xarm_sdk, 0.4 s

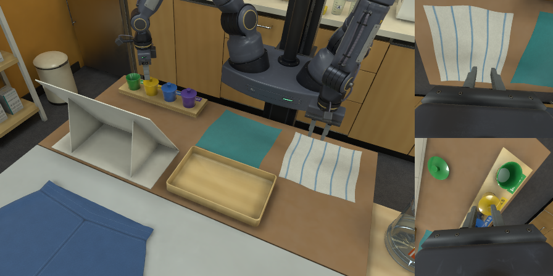R 274 -498 128, 0 0 -100, -82 -58 0, 32. L 300 197 112, 0 0 -100, 1 -100 0, 32. Base. Camera 1170 180 822, -66 -30 -69, -43 90 3
right.set_servo_cartesian([274.3, -498.0, 128.1, -179.9, 0.3, -54.8])
right.set_gripper_position(244)
left.set_servo_cartesian([299.6, 197.2, 112.0, 179.9, -0.3, 0.5])
left.set_gripper_position(244)
base.move(0.0, 0.0, 0.0)

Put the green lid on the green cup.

right.set_servo_cartesian([335.8, -498.9, 119.9, -179.6, 0.2, -44.2])
right.set_gripper_position(275)
left.set_servo_cartesian([300.2, 197.2, 111.8, 179.8, -0.2, 0.5])
base.move(0.1, 0.1, 0.0)
